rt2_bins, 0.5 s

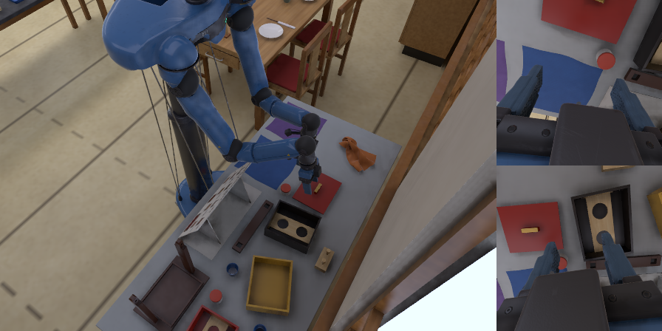R 592 -161 302, 25 -3 -97, -2 -100 3, 59. L 500 23 230, 0 0 -100, -1 -100 0, 94. Base. Camera 710 -964 1531, -26 52 -82, 89 45 0

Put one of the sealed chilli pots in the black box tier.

0 128 128 128 128 128 128 95 114 97 75 129 129 115 46 128 128 128
